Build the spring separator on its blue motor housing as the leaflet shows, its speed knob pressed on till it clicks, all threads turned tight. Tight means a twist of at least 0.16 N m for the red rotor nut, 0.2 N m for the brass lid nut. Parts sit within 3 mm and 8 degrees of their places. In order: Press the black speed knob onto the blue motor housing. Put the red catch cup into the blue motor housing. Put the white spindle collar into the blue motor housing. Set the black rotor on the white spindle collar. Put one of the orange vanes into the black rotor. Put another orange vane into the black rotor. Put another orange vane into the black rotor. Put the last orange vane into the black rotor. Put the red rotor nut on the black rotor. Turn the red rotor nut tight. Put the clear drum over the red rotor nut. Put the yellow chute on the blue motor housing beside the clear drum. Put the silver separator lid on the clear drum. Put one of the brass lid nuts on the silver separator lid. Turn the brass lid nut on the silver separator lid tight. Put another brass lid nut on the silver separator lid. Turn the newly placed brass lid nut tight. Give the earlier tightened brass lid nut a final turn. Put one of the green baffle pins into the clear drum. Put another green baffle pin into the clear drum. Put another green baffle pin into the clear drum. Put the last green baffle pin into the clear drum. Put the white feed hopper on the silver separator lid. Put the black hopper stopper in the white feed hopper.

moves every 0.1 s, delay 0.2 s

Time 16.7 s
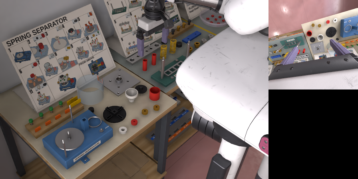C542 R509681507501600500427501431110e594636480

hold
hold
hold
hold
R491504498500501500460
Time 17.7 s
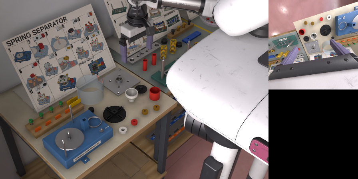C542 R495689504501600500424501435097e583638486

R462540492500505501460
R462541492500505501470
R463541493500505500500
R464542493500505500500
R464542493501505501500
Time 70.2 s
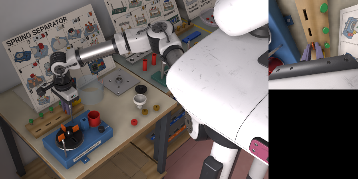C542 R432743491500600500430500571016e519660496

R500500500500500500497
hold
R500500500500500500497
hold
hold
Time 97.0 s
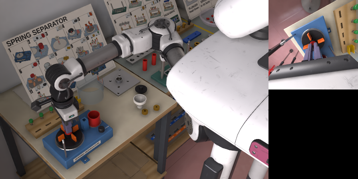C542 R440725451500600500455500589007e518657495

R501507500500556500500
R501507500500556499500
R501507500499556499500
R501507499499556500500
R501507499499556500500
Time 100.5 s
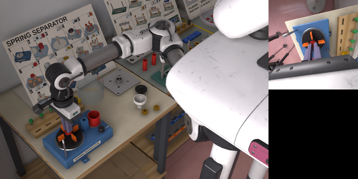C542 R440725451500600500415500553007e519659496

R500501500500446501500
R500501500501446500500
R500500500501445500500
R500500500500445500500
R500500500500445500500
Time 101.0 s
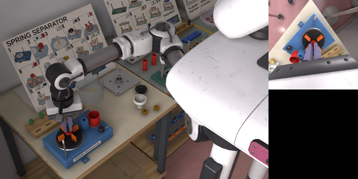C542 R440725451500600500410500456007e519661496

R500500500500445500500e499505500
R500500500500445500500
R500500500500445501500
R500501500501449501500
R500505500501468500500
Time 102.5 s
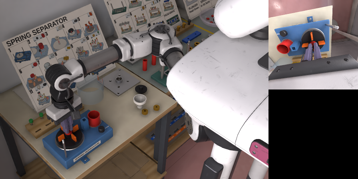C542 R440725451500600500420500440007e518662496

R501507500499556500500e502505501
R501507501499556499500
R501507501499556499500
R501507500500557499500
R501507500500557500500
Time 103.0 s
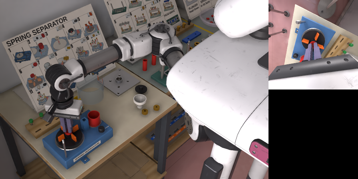C542 R440725451500600500407500536007e519662496

R501507500500556500500
R501507500499556499500
R501507500499556499500
R501507500499556499500e500502500
R501507500500556500500e500502500
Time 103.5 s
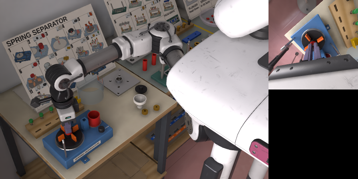C542 R440725451500600500483500598007e518660496

R501507500500556500500e500502500
R501507500499556499500
R501507500499556499500
R501507500499556500500
R501507499499556500500
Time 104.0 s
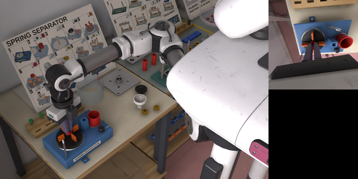C542 R440726451500600500574500567007e518659496

R501507499499556499500
R501506499499556499500
R501506499499556500500e500502500
R500506499499552500500
R500506499499533499500
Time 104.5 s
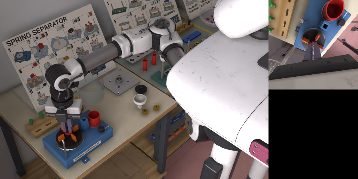C542 R440726451500600500596500472007e519657495

R500506499499513499500
hold
hold
R500502499
R500498499500497500500
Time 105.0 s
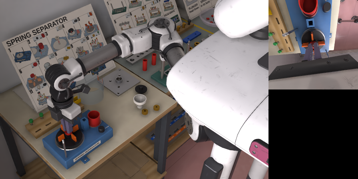C542 R440726451500600500578500437007e518656495

R500497499500478501500
R500498500500458501500
R500500500500449500500
R500500500500446500500
R500500500500446500500
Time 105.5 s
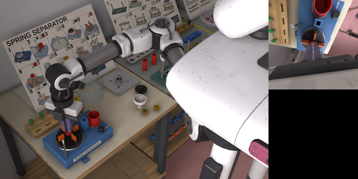C542 R440725451500600500599500483007e519657495

R500500500500446500500
R500500500500446501500
R500500500500446501500e501507501
R500500500501446501500
R500501500501446500500
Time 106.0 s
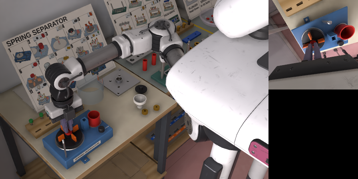C542 R440725451500600499567501574007e519659496

R500501500500446500500
R500500500500446500500
R500500501500446500500
R500500500500446500500
R500500500500446501500e502506501
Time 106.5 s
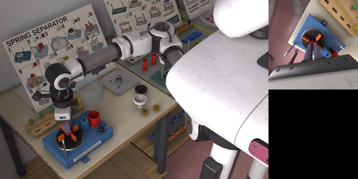C542 R440725451500600500473500596007e519661496

R500500500500446501500
R500500500500446500500
R500500500501446500500
R500501500500446501500
R500501500500446500500
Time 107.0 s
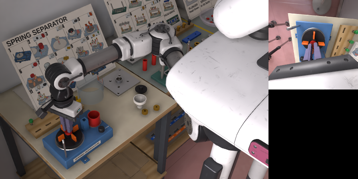C542 R440725451500600500404500529007e519662496

R500500500500446500500
R500501500500449500500
R500505500500468500500
R500508500500492500500
R500507500500518500500e500505500
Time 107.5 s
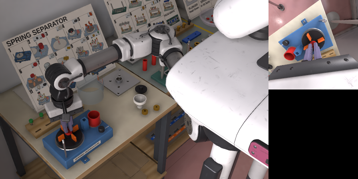C542 R440726451500600499416500445007e519664496

R500507500500539500500e500505500
R500507500500549500500e502504501
R500507500499550500500e502502501
R500507500499550500500e502502501
R500507500499551499500e500502500
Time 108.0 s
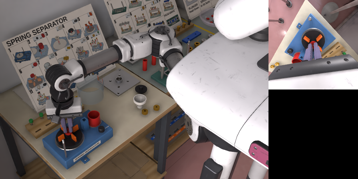C542 R440726451499600500400499496007e519664496

R501507500499551499500e500504500
R501507500500551500500e502502501
R501507500500551500500e500503500
R501507500499550499500e500502500
R501507500499550499500e500501500
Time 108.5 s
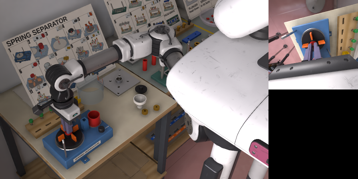C542 R440726451499600500443499582007e519664496

R501507500500551500500e500502500
R501507500500551500500
R501507500499551499500
R500507500499551499500
R500507499499548500500
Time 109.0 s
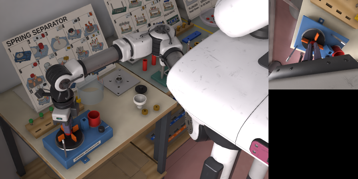C542 R440726451499600500531500595007e519663496

R501509498499538500500
R501511498499528500500
R501513497499522499500
R500515496499521499500
R500516496499521500500
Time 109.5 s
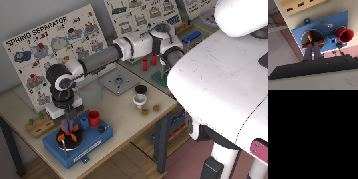C542 R440726452500600501581500558008e519662496

R500516496498521500500
R500516496498521500500
R500516496499521500500
R499516495499521500500
R499516495498521500500
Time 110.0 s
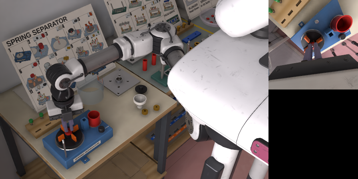C542 R440726452500600501596500529008e519661496

R499516495498521500500
R498516495499521500500
R498515495499521500500e498512500
R498516495499520501500e499510500
R498516496499513501500e499509500
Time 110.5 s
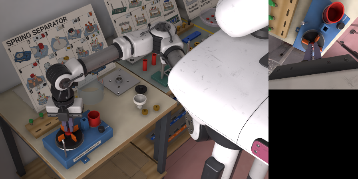C542 R441726452500600501599500489007e519662496

Re499508500
hold
hold
R497505496
R497494496
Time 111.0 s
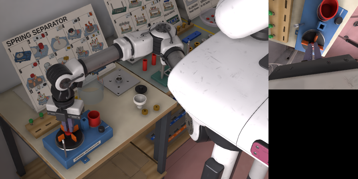C542 R441726452500600501598500479008e519662496

R498479500
R500466510499502501514
R500469526
R499479541500501500500
R499489551
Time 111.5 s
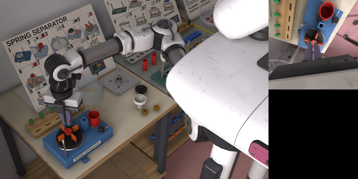C542 R440716454499600500597501478007e520658496

R500495554500501500500
R499501555500502500500
R499506556
R499509555
R499510555501501500500
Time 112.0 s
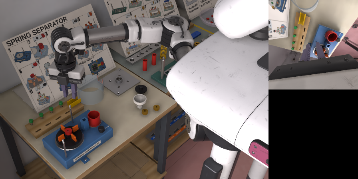C542 R440713485500600499597500476021e530657498

R499513554
R499516553500501500500
R499518549500502500500
R499520543
R499519530
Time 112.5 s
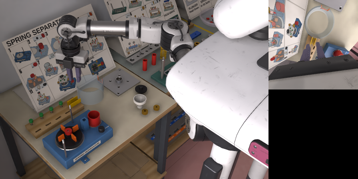C542 R440720514500600499596500474021e529661498

R499515517
R499509507
hold
hold
hold
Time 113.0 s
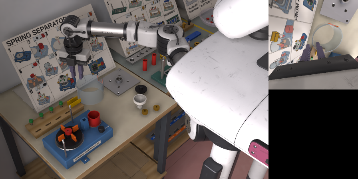C542 R440726523500600499596500473021e526665498

R499509500
R498518500501501500500
R498522500
R499519500
R500511500
hold
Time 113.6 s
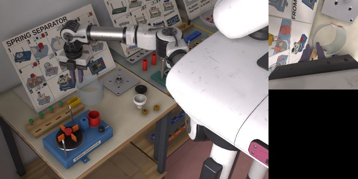C542 R439733523500600500596500472021e526668498

hold
R500500500500500500479
hold
hold
hold
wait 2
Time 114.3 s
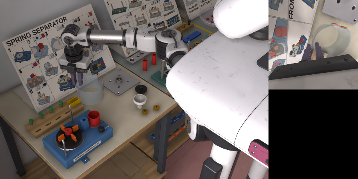C542 R439735523500600500596500472004e526669498

R500499500
R500491500
R499480499
R499468497
R500460495e500485500
R499453490e501481499
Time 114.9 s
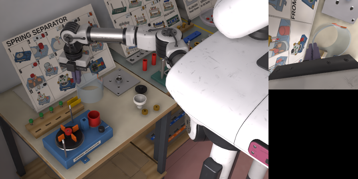C542 R439729523500600500596500472003e526665498

R497449485
R496449478499499500500
R495451471
R494457465
R493462459
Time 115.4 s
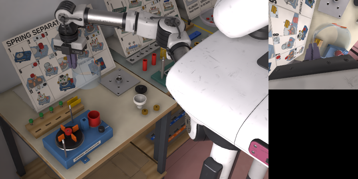C542 R437703514499600500596501473003e526653497

R493469454
R492476450
R491485447
R491493446500499499500
R491503446
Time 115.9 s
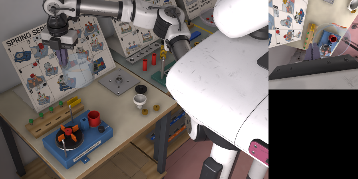C542 R433686491499600500596501473003e522643493

R491512447
R492524451
R493533458e483515498
R494540468e486521500
R496542479
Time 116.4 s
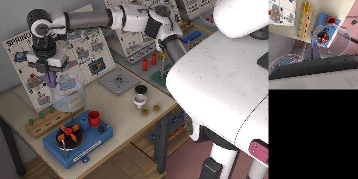C542 R428693463500600500596500474003e513645491

R498534489
R500523495
R501512499
R500503500
hold
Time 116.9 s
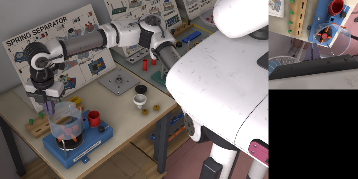C542 R427710455500600500597500474003e509652491

hold
R500502500
R500506500500499500500
R500509500
R500510500
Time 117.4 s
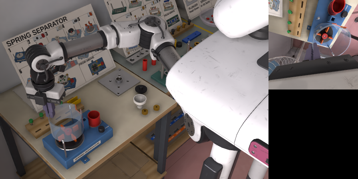C542 R427711455500600500597500474003e509653492

R500512500
R500515500
R500516500
R500515500
R500513500
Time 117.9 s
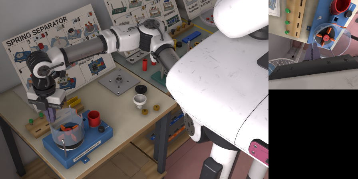C542 R427718455500600500597500475003e509656492

R500512500
R501507500
hold
hold
hold
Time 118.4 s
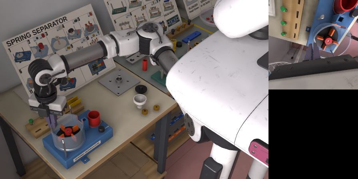C542 R427724455500600500597500475003e509659492

R500501500500500500510
hold
hold
hold
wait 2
R500494500
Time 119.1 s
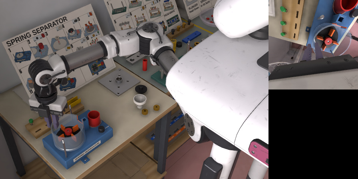C542 R427724455500600500597500475013e509659492

R500485500
R500478502500492500500
R501475506500479500500
R502477513500469500527
R504483522500464500500
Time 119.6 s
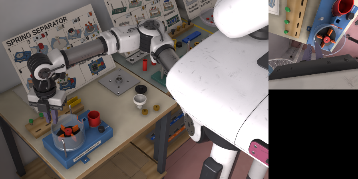C542 R427716456500600500599500489013e510655492

R506491527500463500500
R507498529500464500500
R506502529500464500500e513510506
R505506529500463500500
R506509529500463500500
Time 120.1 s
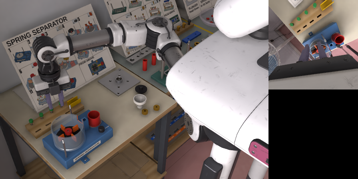C542 R430711468500600500588500547035e515655494

R506510529500463501500
R506511528501463501500
R506513527501463500500
R505514527500464500500
R505515526500464500500
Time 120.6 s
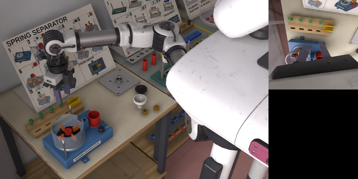C542 R433717485500600500532500595040e523661497

R505516525500463500500
R505517524500463501500
R505519523501463501500
R505522521501463500500
R503522516500467500500
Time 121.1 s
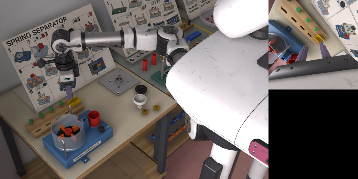C542 R436726498500600500465500594040e527666498

R502519511500473500500
R501513505500482500500
hold
R500501500
hold
